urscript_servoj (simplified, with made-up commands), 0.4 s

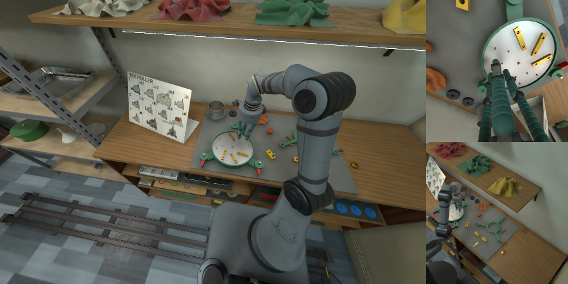R joints 30 -62 23 100 -19 67 102, 503 111 90, 1 0 -100, -100 -3 -1, 30. Torso joints 690. Base. Camera 12 182 675, 58 11 -81, 18 -98 0
servoj([0.5226, -1.0764, 0.3930, 1.7398, -0.3241, 1.1753, 1.7777])
rq_move(194)
set_torso([0.690])
set_base([0.000, 0.000, 0.0000])

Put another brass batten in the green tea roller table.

servoj([0.7092, -1.0997, 0.2651, 1.9666, -0.2822, 1.0649, 1.7750])
set_base([0.000, 0.000, 0.0002])
